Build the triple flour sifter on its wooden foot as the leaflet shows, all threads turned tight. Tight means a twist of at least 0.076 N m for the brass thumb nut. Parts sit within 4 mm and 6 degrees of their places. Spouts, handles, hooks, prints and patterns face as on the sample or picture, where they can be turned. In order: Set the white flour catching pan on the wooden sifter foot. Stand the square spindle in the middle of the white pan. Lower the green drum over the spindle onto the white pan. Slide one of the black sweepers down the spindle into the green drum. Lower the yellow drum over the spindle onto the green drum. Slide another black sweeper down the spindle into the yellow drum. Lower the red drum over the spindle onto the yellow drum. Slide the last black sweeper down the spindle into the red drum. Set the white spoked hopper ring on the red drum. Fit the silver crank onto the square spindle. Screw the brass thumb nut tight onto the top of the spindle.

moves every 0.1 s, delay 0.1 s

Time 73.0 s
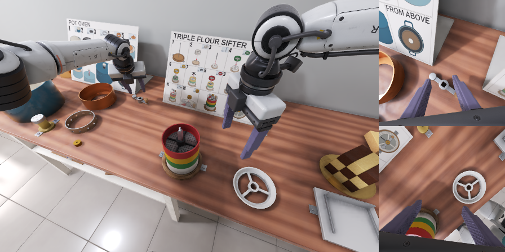C548 R532589316500600500529500404097e600506285 L435608405491589544598500521052e420532305

R530534475500510499500
R524536479499509499500
R517533485499508500500e512511493
R509525492500505500500e505507498
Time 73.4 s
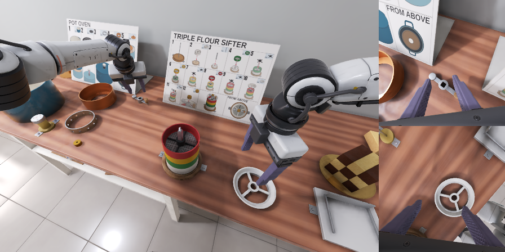C548 R545604305500600500514500401097e612513279 L435607406490589544598500522052e420532305

R503515497500503499500e502507502
Re499504503
hold
hold
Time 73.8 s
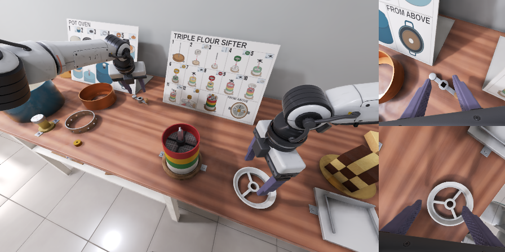C548 R548611303500600500508500400097e613516279 L435608406490589544598500522052e420532305

hold
R501508500
R500516500
R500519500
